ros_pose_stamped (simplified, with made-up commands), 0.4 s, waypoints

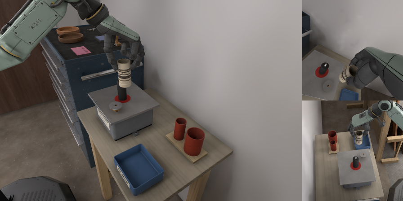R 611 35 337, 0 1 -100, 97 25 0, 35, tips 20 28 149, 31 82 150, 8 83 150, -13 52 67. Camera 588 -554 593, 17 81 -57, 98 -18 3
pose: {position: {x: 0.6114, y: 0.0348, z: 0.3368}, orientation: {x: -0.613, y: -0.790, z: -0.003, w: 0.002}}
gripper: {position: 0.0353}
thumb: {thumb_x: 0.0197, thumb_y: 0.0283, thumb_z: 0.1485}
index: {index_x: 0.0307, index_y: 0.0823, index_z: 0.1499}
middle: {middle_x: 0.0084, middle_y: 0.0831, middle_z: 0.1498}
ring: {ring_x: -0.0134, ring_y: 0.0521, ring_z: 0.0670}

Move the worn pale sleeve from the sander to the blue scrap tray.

pose: {position: {x: 0.6274, y: -0.1003, z: 0.3199}, orientation: {x: -0.714, y: -0.700, z: 0.001, w: -0.001}}
gripper: {position: 0.0205}
thumb: {thumb_x: 0.0207, thumb_y: 0.0432, thumb_z: 0.1453}
index: {index_x: 0.0301, index_y: 0.0741, index_z: 0.1478}
middle: {middle_x: 0.0081, middle_y: 0.0748, middle_z: 0.1470}
ring: {ring_x: -0.0134, ring_y: 0.0521, ring_z: 0.0669}
